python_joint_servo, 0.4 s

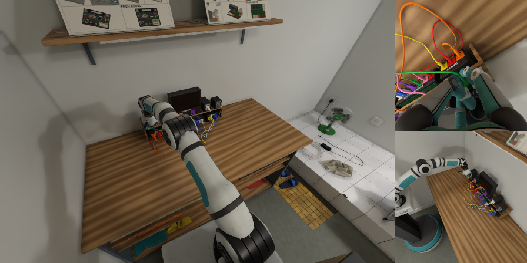R joints -9 61 48 -3 51 9, 860 120 151, 34 1 -94, 94 3 34, 26, tips 0 28 100, 8 -2 147, 11 13 147, -12 13 147, -9 -3 147. Torso joints 683. Base. Camera 18 154 835, 67 -30 -68, -41 -91 0
arm.servo_j([-0.160, 1.070, 0.835, -0.052, 0.894, 0.149])
arm.gripper.move(0.026)
arm.move_thumb(0.000, 0.028, 0.100)
arm.move_index(0.008, -0.002, 0.147)
arm.move_middle(0.011, 0.013, 0.147)
arm.move_ring(-0.012, 0.013, 0.147)
arm.move_little(-0.009, -0.003, 0.147)
torso.move(0.683)
base.move(0.000, 0.000, 0.000)

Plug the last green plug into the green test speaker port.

arm.servo_j([-0.160, 1.067, 0.844, -0.055, 0.842, 0.153])
arm.gripper.move(0.020)
arm.move_index(-0.009, 0.003, 0.133)
arm.move_middle(0.002, 0.012, 0.144)
arm.move_ring(-0.001, 0.015, 0.145)
arm.move_little(0.011, 0.004, 0.131)
